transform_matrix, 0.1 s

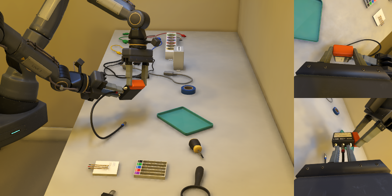R 365 374 137, 31 86 -40, 61 14 78, 21. L 403 437 164, 22 -28 -94, -11 -96 26, 59. Camera 1526 -701 809, -63 67 -40, 73 69 0
right matrix: -0.727 0.612 0.311 0.365 0.485 0.137 0.864 0.374 0.486 0.779 -0.396 0.137; gripper: 0.021
left matrix: 0.970 -0.109 0.217 0.403 -0.046 -0.960 -0.276 0.437 0.238 0.258 -0.936 0.164; gripper: 0.059

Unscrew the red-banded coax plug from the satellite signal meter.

right matrix: -0.353 0.912 0.210 0.365 0.517 0.003 0.856 0.374 0.780 0.411 -0.472 0.136
left matrix: 0.970 -0.110 0.215 0.403 -0.047 -0.959 -0.279 0.437 0.237 0.261 -0.936 0.165; gripper: 0.050
